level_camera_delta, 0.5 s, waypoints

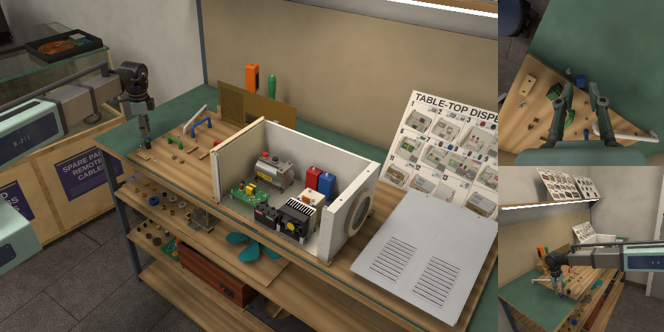R -396 777 1264, 0 100 0, -3 0 100, 28. Base. Camera 829, -1 60 80, 100 2 0

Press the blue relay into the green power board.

R500523499500498500500 B500500500
